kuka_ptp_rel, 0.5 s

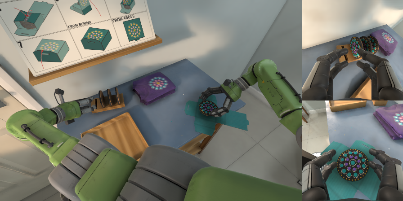R joints 15 5 4 86 94 -128 40, 460 -111 856, 4 74 -67, 100 -5 0, 81, tips 18 -49 147, 18 48 147, -18 50 146, -18 -50 146. L joints 43 34 9 36 84 -93 45, 632 428 897, 64 -52 -57, -43 -85 30, 21, tips 18 18 146, 18 -19 146, -18 -19 146, -18 19 146. Torso joints 780. Base. Camera 159 273 1399, 60 -19 -77, -32 -95 -2

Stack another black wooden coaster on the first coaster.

R: PTP_REL {A1 0.11, A2 -0.06, A3 0.03, A4 0.06, A5 0.13, A6 -0.14, A7 0.02}
R: GRIP(81.5)
R: SET_middle({middle_x 0.0, middle_y -1.0, middle_z 0.0})
R: SET_ring({ring_x 0.0, ring_y 1.2, ring_z 0.0})
L: PTP_REL {A1 -3.00, A2 -15.93, A3 9.08, A4 15.72, A5 -8.21, A6 6.51, A7 7.70}
L: GRIP(20.6)
